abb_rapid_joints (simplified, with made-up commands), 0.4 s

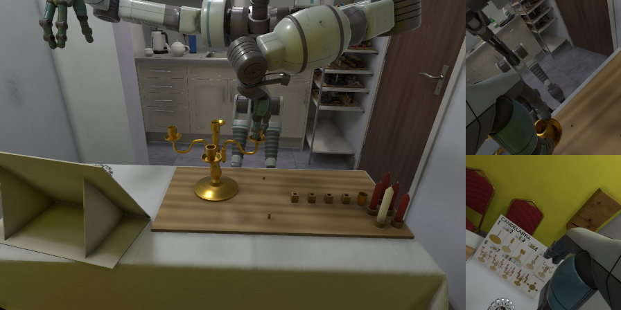R joints 32 97 14 114 89 -73 26, 605 -510 484, 0 0 -100, 100 0 0, 119, tips 21 -14 152, 30 130 154, 6 130 155. L joints 125 27 -109 95 128 -94 -125, 605 50 235, 2 -2 -100, 99 -12 2, 29, tips 20 -33 153, 34 -81 154, 8 -83 154. Torso joints 455. Base. Camera 1419 96 565, -88 -14 -46, -16 99 1
T_ROB_R: MoveAbsJ [32.4,96.7,13.8,113.7,88.8,-72.5,26.4], v10, fine, tool0;
T_ROB_R: g_MoveTo 119.0;
T_ROB_R: Set_thumb [21.3,-13.6,151.9];
T_ROB_R: Set_index [29.9,129.6,153.6];
T_ROB_R: Set_middle [5.7,130.3,154.5];
T_ROB_L: MoveAbsJ [125.3,26.6,-109.0,95.1,128.2,-93.7,-124.6], v10, fine, tool0;
T_ROB_L: g_MoveTo 28.8;
T_ROB_L: Set_thumb [20.1,-32.8,152.9];
T_ROB_L: Set_index [34.3,-81.1,154.1];
T_ROB_L: Set_middle [8.0,-82.9,154.5];
Set_torso [455.0];
Set_base [0.0,0.0,0.0];

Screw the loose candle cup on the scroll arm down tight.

T_ROB_R: MoveAbsJ [32.4,96.8,13.8,113.7,88.8,-72.5,26.4], v10, fine, tool0;
T_ROB_R: Set_index [30.0,129.5,153.6];
T_ROB_R: Set_middle [5.7,130.2,154.5];
T_ROB_L: MoveAbsJ [126.8,37.7,-111.4,101.3,135.0,-67.1,-89.1], v150, fine, tool0;
T_ROB_L: g_MoveTo 29.2;
T_ROB_L: Set_thumb [20.3,-32.2,152.9];
T_ROB_L: Set_index [33.3,-82.8,154.1];
T_ROB_L: Set_middle [9.0,-83.0,154.5];
Set_base [0.0,-0.1,0.0];
